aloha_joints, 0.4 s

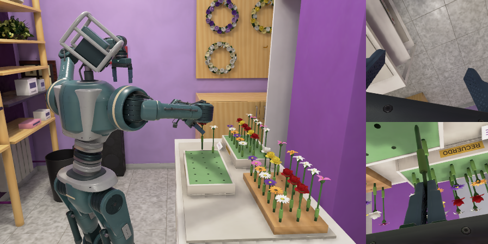R joints 81 36 -90 100 40 -106 113, 545 -258 190, 42 -58 -70, 81 59 0, 4. L joints 139 39 -103 100 130 -102 61, 374 164 464, 0 0 -100, 0 100 0, 110. Torso joints 492. Base. Camera -700 -972 639, 80 54 -26, 56 -83 0
[2.433, 0.683, -1.801, 1.742, 2.277, -1.786, 1.059, 1.00, 1.405, 0.636, -1.579, 1.741, 0.705, -1.846, 1.977, 0.03, 0.492, 0.000, 0.000, 0.000]

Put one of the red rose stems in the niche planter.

[2.433, 0.683, -1.801, 1.741, 2.277, -1.786, 1.059, 1.00, 1.394, 0.632, -1.583, 1.734, 0.694, -1.835, 1.981, 0.00, 0.492, 0.000, 0.000, 0.000]
